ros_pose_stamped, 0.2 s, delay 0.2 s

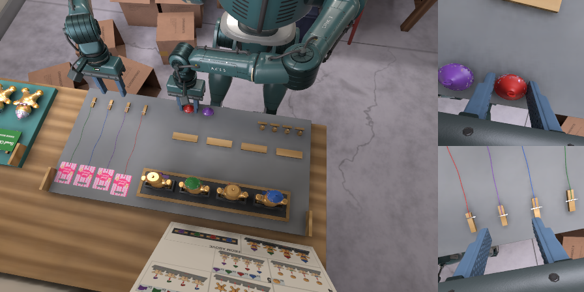R 370 -421 109, 18 0 -98, 1 -100 0, 54. L 348 -191 33, 17 0 -99, -1 -100 -1, 41. Base. Camera 733 -22 746, -35 -6 -94, -17 98 1
right_pose: {position: {x: 0.3701, y: -0.4215, z: 0.1086}, orientation: {x: 0.996, y: 0.004, z: 0.090, w: 0.001}}
right_gripper: {position: 0.0535}
left_pose: {position: {x: 0.3478, y: -0.1912, z: 0.0327}, orientation: {x: -0.996, y: 0.006, z: -0.086, w: 0.002}}
left_gripper: {position: 0.0407}
base: {forward: 0.0000, left: 0.0000, turn_left: 0.000}

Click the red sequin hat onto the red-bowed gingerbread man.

right_pose: {position: {x: 0.3703, y: -0.4216, z: 0.1086}, orientation: {x: 0.996, y: 0.004, z: 0.090, w: 0.001}}
left_pose: {position: {x: 0.3478, y: -0.1912, z: 0.0436}, orientation: {x: -0.996, y: 0.006, z: -0.086, w: 0.002}}
left_gripper: {position: 0.0014}
